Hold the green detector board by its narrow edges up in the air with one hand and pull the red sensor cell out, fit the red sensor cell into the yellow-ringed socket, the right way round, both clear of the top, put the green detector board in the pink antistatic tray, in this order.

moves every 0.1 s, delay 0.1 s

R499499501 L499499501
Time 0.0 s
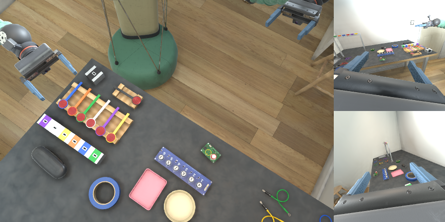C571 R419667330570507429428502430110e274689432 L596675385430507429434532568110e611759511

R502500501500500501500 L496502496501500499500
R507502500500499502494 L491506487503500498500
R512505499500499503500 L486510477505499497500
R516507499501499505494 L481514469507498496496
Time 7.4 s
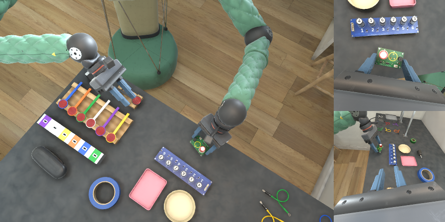C571 R470689326561557445455468417027e315681382 L529731299464589471442503581069e599729420

L453482521493515504500
L452483522493514504500
R501499500 L454484522494514504500
R506505498 L456486521494513503500
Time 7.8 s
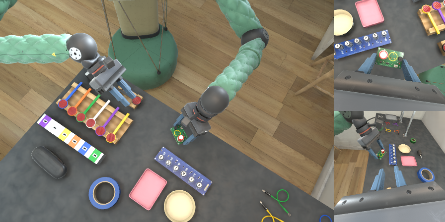C571 R469689326561557445455468417027e315681382 L509724308454584471460510591069e596733420

R513511495 L456486520494512503500e482509492
R518516493 L460486519495511503500e482509492
R520517493 L465487518496510503500
R517517494 L470489515497508502500
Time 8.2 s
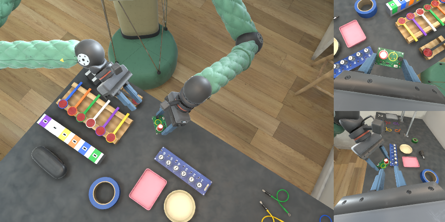C571 R475694323561557445455469417027e320683379 L492719316446580473475516596069e591735417

R514515494 L473489514497506502500
R508511495 L479490511498505502500
R505509496 L484492509498504501500
R502505498 L491495505
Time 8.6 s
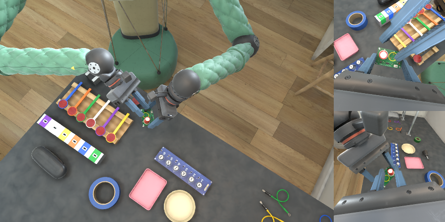C571 R480701320561557445455468417027e325687377 L481715321442577475483519597069e587736415

L497497502
hold
hold
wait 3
R501504499500499500500
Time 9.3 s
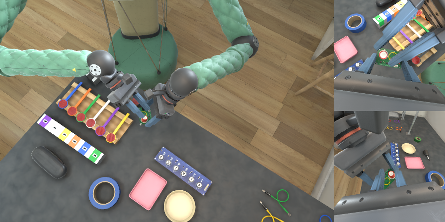C571 R481702320561557445455468417027e326688376 L480714322442577475484520597069e586736414

R502509496501498500500
R502511495501498500500
R501509496
R500507498
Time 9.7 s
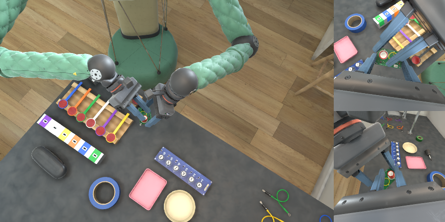C571 R481705318562558447456469415027e326690377 L480714321442577475484520597069e586736414

R499504500
R499501501
hold
R500499501500500500473
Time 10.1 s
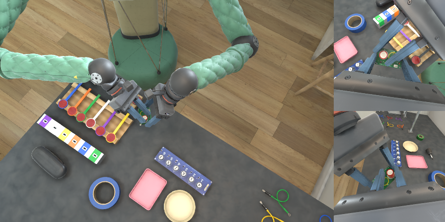C571 R481708318562558447457469415027e325691377 L480714322442577475484520597069e586736414

hold
hold
hold
hold
